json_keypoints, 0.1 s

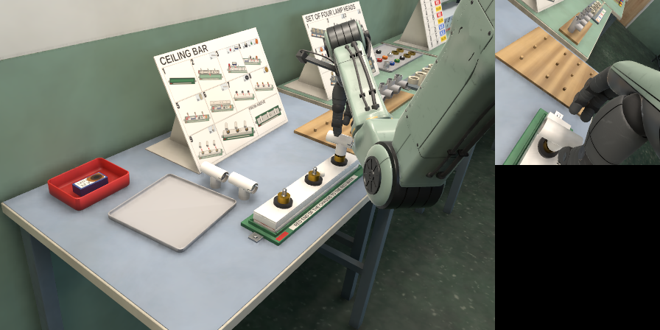R 432 -477 147, 0 0 -100, -4 -100 0, 49, tips 19 22 148, 31 90 150, 8 90 149, -13 49 75. Base. Camera 57 527 624, 47 -73 -50, -82 -57 7
{"arm": {"points": [431.6, -476.5, 267.5, 433.3, -442.6, 147.4, 430.2, -511.2, 147.6], "thumb": [18.9, 21.8, 148.2], "index": [31.0, 89.6, 150.1], "middle": [8.0, 89.7, 149.4], "ring": [-13.3, 49.3, 75.1]}, "base": [0.0, 0.0, 0.000]}

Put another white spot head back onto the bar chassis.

{"arm": {"points": [442.3, -456.3, 281.3, 443.6, -422.3, 161.3, 440.5, -490.5, 161.3], "thumb": [18.9, 22.6, 148.4], "index": [30.9, 89.9, 150.1], "middle": [8.0, 90.0, 149.4], "ring": [-13.3, 48.5, 78.9]}}
